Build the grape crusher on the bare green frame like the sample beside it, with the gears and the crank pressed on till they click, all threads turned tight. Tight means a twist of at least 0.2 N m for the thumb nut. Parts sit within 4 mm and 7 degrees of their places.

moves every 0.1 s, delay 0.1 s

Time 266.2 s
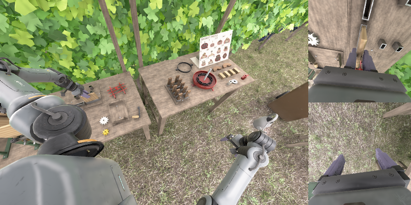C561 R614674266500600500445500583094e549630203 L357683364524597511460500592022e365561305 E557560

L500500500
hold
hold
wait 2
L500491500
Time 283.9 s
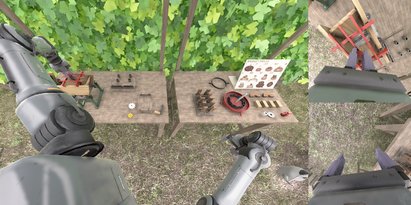C560 R618673270500600500446500584094e553629209 L341649395500600500571500571020e388549332 E557560

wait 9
L500499500
hold
L500499501
hold
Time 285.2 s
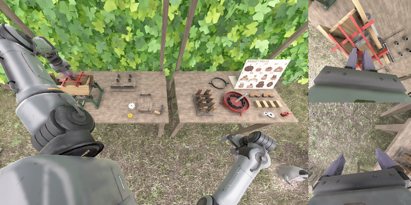C560 R618673270500600500446500584094e553629209 L341649395500600500571500571020e388549333 E557560

hold
hold
L500502500
L500504500500500499500
L500505500
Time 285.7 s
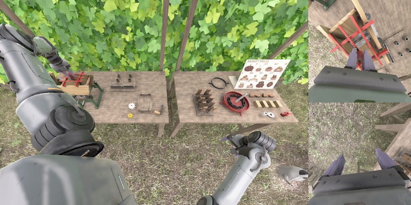C560 R618673270500600500446500584094e553629209 L341649395500600500571500571020e388550333 E557560

L500505500
L500504501
L500504501
L500505500
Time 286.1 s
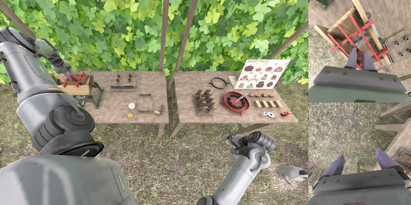C560 R618673270500600500446500584094e553629209 L341651395501600500571500571020e388552333 E557560

L500505500
L500506500
L500507499
L501507499
